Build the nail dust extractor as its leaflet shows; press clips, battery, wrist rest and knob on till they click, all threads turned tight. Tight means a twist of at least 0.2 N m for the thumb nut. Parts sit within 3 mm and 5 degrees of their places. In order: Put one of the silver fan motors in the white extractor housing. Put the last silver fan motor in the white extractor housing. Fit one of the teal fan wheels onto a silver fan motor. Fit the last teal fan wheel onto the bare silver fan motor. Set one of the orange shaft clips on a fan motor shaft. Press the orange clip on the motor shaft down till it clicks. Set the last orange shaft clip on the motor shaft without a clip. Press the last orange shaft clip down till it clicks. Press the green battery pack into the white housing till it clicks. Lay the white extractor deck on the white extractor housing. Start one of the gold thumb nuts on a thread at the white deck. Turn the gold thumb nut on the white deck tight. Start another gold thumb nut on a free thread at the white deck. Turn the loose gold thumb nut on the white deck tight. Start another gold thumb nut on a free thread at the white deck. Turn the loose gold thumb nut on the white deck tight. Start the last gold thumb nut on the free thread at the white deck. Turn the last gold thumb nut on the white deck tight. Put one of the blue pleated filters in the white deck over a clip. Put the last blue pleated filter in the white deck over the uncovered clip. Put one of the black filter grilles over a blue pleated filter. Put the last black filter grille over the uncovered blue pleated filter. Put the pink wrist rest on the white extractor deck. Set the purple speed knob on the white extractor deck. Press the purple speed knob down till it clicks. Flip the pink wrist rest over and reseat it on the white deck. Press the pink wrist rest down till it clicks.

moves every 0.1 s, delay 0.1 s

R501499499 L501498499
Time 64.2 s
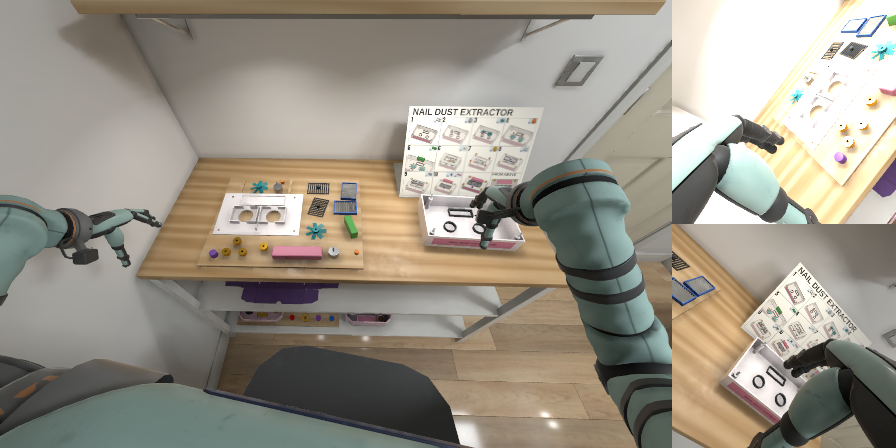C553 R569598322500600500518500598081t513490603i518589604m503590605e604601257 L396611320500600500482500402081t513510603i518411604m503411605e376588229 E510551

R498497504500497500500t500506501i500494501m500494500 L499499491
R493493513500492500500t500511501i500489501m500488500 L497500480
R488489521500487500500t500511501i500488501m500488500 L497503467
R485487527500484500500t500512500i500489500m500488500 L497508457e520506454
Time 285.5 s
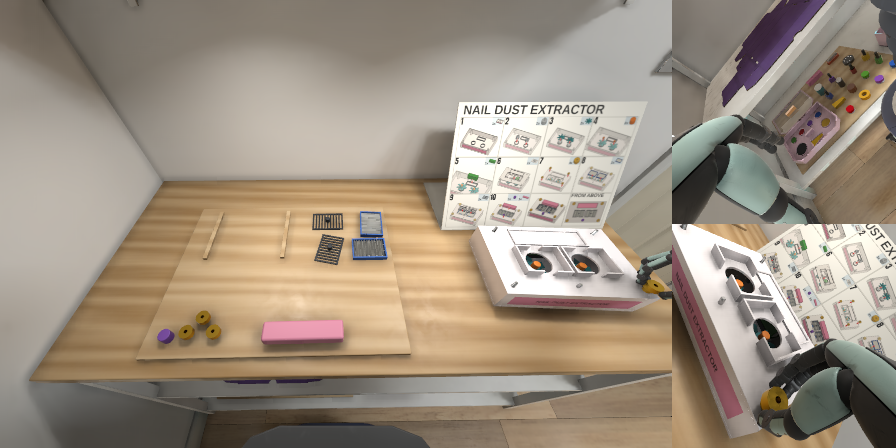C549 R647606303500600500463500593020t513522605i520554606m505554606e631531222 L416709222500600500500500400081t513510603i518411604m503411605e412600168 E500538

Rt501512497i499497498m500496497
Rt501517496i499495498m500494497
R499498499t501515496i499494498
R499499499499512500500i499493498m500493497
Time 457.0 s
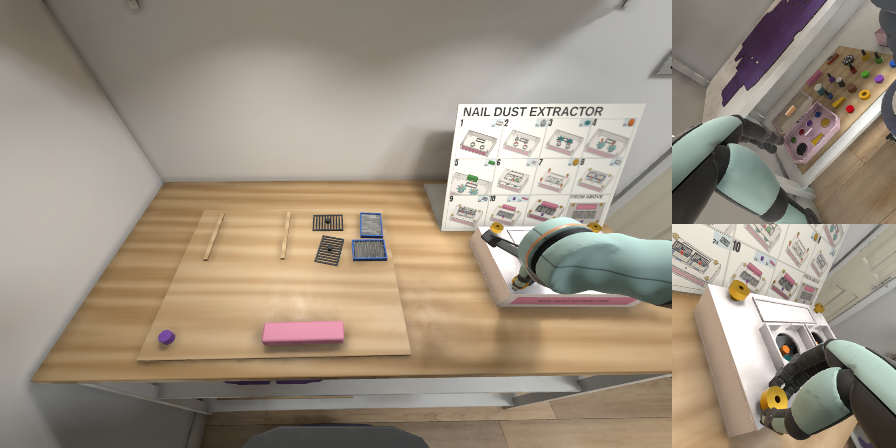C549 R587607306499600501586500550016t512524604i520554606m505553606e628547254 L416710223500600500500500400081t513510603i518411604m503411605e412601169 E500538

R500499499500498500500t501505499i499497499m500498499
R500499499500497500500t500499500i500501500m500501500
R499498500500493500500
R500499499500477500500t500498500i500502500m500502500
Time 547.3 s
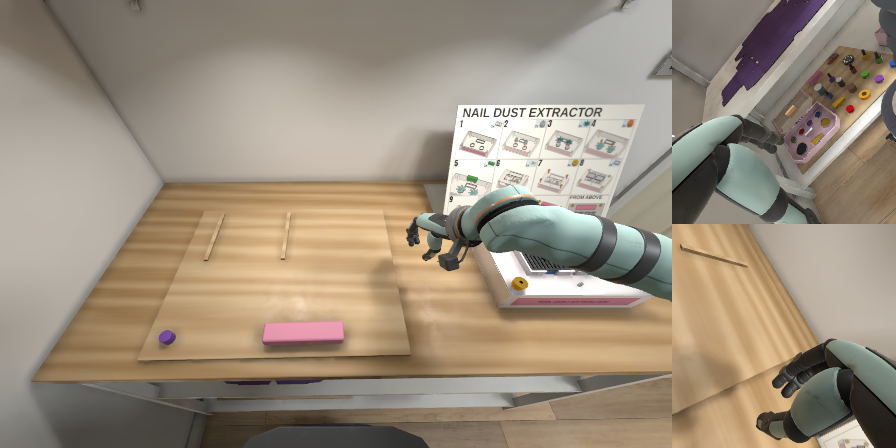C549 R539605324499600500461500592026t512520605i518559606m504559606e616565271 L416711223500600500500500400081t513510603i518411604m503411605e412601169 E500538

R448503488500509500500
R450504481500508500500
R452504476500508500500
R456504470500509500500
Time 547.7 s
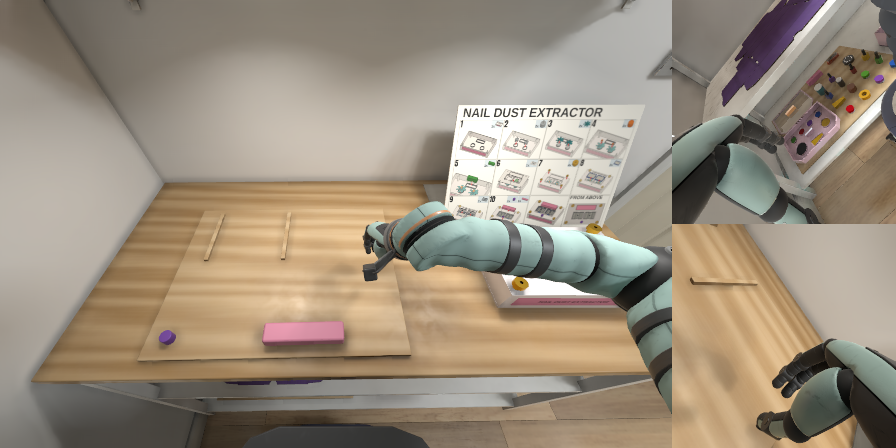C549 R516607319500600500473500596026t512520605i518559606m504559606e597571287 L416711223500600500500500400081t513510603i518411604m503411605e412601169 E500538

R459504465500509500500
R462504461500509500500
R466504460500509500500
R470503462499508501500
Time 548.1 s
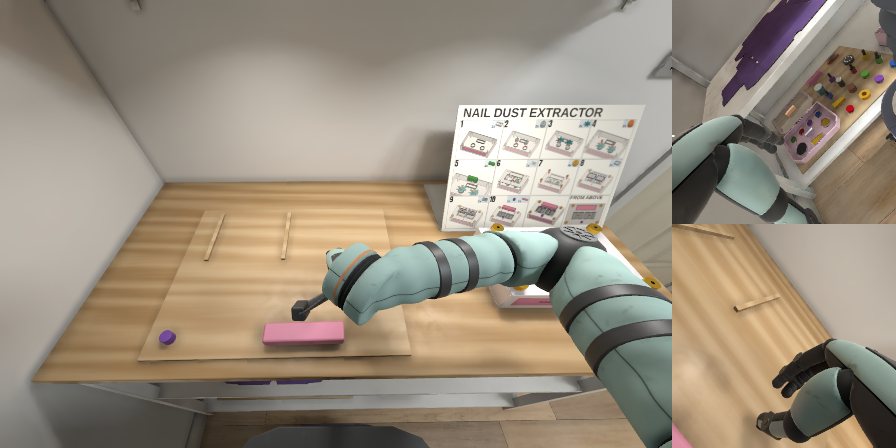C549 R498610305500600500486500599026t512520605i518559606m504559606e574573296 L416711223500600500500500400081t513510603i518411604m503411605e412601169 E500538

R474502466499507501500e452478509
R480501473500505500500e458468507
R486500481500504500500e466460505
R493499490e480470503
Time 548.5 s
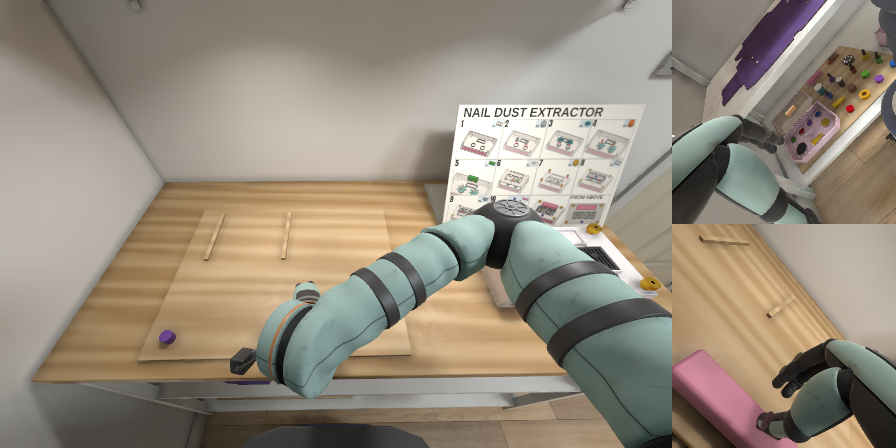C549 R486611290500600501496499600026t512520605i518559606m504559606e553563300 L416711223500600500500500400081t513510603i518411604m503411605e413601169 E500538

hold
hold
hold
R501501499t500498500i499502500m500502500
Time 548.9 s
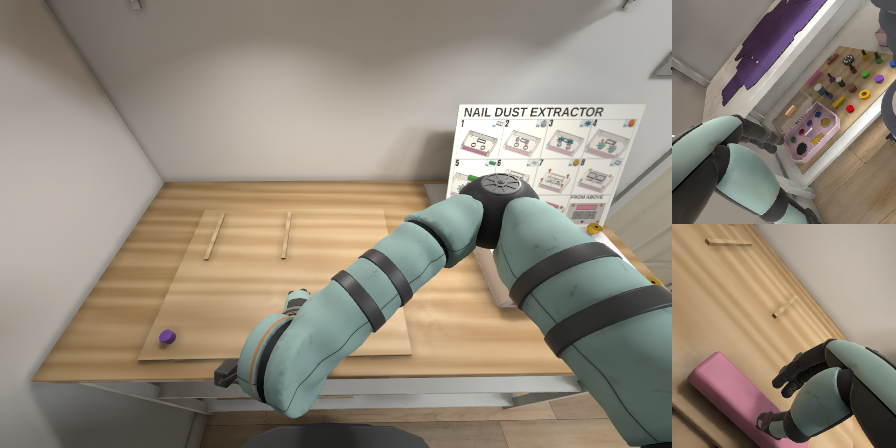C549 R484611288500600500498500600026t512520605i518559606m504559606e548555301 L416710223500600500500500400081t513510603i518411604m503411605e413600169 E500538

R501504499t500493500i499507500m500507500
R501506499t500489500i500511500m500512500
R501506499
R501507500i500506500
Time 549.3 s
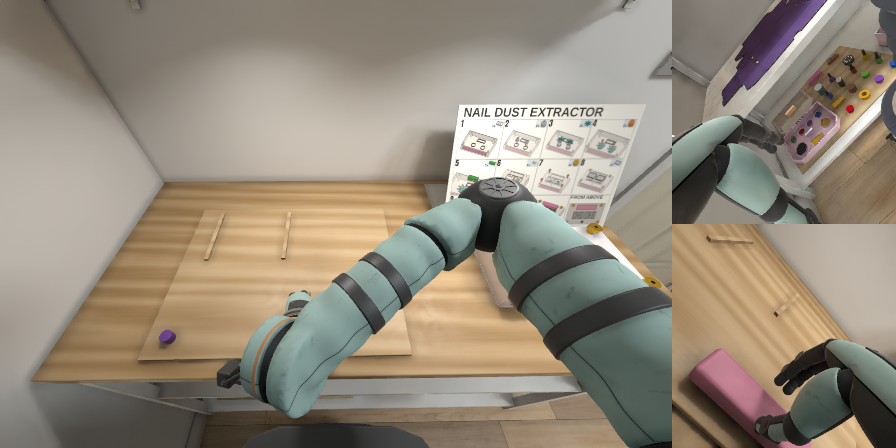C549 R484613288500600500498500600038t512514605i518565606m504565606e548557301 L416710223500600500500500400081t513510603i518411604m503411605e413601169 E500538

R501507500
R501507499
R501506499
R501504499
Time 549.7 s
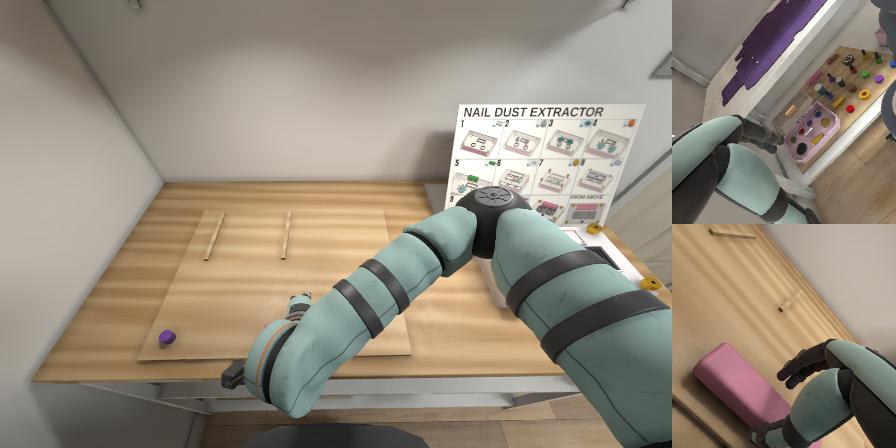C549 R484617288500600500498500600049t512509605i518570606m504571606e548560300 L416710222500600500500500400081t513510603i518411604m503411605e413601169 E500538

R501503499
R501503499
R501502499
hold
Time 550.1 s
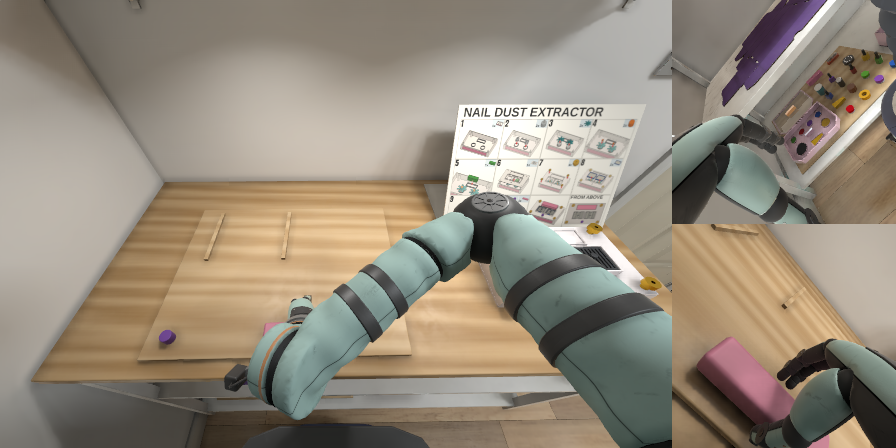C549 R484619288500600500498500600049t512509605i518571606m504571606e548562300 L416710223500600500500500400081t513510603i518411604m503411605e413601169 E500538

hold
hold
Rt500506500i500496500m500495500
hold
Ri500496500m500495500
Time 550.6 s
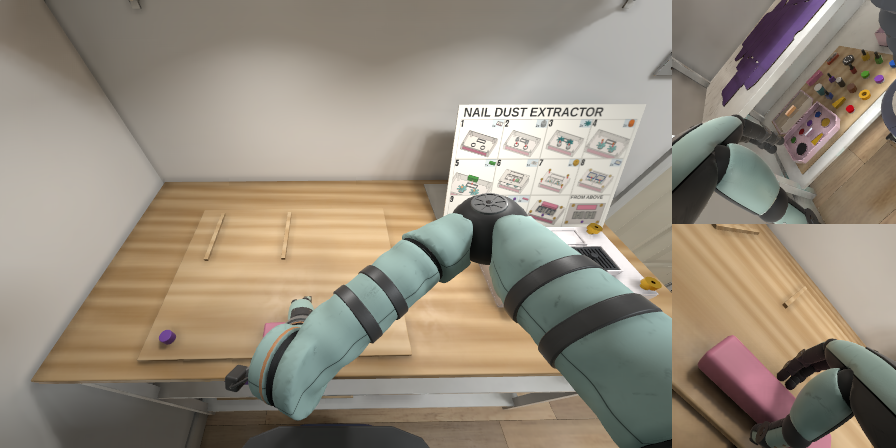C549 R484620288500600500498500600045t512511605i518569606m504569606e548562300 L416710223500600500500500400081t513510603i518411604m503411605e413601169 E500538

Rt500505500i500495500m500494500
Ri500495500m500494500
Rt500504500i500494500m500494500
Rt500500499i500494500m500499500
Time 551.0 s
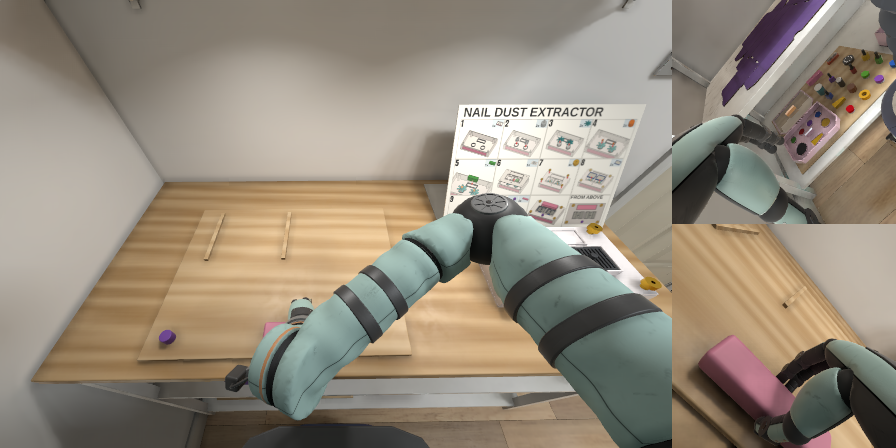C549 R484620288500600500498500600034t513516605i518563606m504562606e548562300 L416710223500600500500500400081t513510603i518411604m503411605e413601169 E500538

Ri500496500
Rt501509499i500495499m500497499
Rt501518497i500492498m500494498
Rt502524494i500488496m500492497
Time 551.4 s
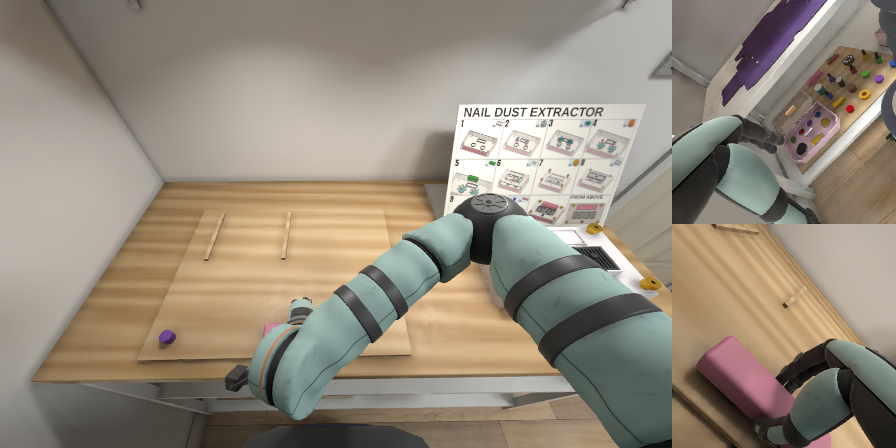C549 R484620288500600500498500600032t513516604i518560606m504561606e548562300 L416710223500600500500500400081t513510603i518411604m503411605e413601169 E500538

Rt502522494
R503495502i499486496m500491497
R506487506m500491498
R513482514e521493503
